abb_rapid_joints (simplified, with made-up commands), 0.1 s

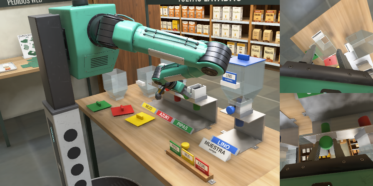R joints 68 56 -116 135 -2 -76 104, 461 -228 185, 74 0 -68, -1 100 -1, 36. L joints 71 89 -70 120 90 -91 -101, 428 473 361, 1 0 -100, 73 -68 1, 60. Torso joints 742. Base. Camera -396 -1209 710, 48 80 -36, 84 -53 -8
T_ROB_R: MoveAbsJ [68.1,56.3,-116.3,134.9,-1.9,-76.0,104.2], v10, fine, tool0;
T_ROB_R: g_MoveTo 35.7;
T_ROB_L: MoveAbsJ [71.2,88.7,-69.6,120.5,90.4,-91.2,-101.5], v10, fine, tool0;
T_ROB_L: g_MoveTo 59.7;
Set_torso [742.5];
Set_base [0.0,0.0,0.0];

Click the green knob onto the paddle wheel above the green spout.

T_ROB_R: MoveAbsJ [68.1,56.2,-116.2,134.8,-1.9,-76.2,104.3], v20, fine, tool0;
T_ROB_R: g_MoveTo 25.8;
T_ROB_L: MoveAbsJ [71.2,88.7,-69.6,120.4,90.4,-91.2,-101.5], v10, fine, tool0;
